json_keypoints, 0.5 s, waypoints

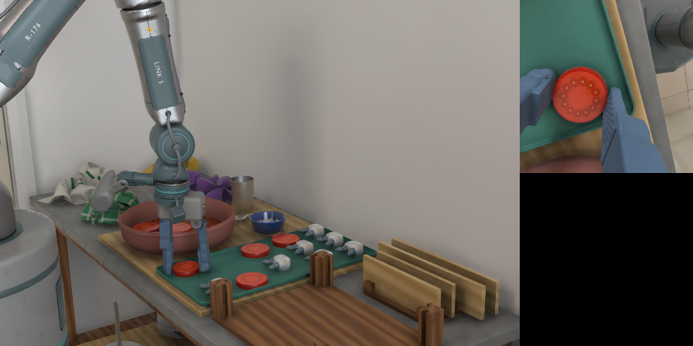R 388 42 28, -5 3 -100, -91 41 6, 53. Base. Camera 49 -1374 622, 33 90 -28, 93 -36 -4
{"arm": {"points": [394.1, 38.9, 147.8, 420.8, 27.3, 25.8, 354.4, 57.0, 30.2]}, "base": [0.0, 0.0, 0.000]}

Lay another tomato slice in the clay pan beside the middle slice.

{"arm": {"points": [399.3, 55.8, 208.2, 427.0, 47.3, 86.3, 358.1, 69.6, 90.6]}, "base": [0.0, 0.2, 0.000]}
